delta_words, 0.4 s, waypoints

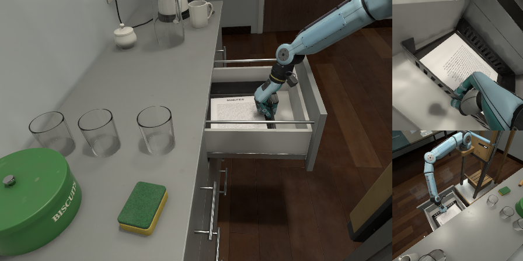R 215 682 849, 26 96 1, -96 26 -3, 0, tips 15 37 124, 21 52 126, 5 50 124, -12 47 121, -27 49 108. Camera 1299, -7 66 75, 100 10 0

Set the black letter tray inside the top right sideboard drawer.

R up 1 tipright 1 open 2t500499500i500503500m500502500r500502500l500502500
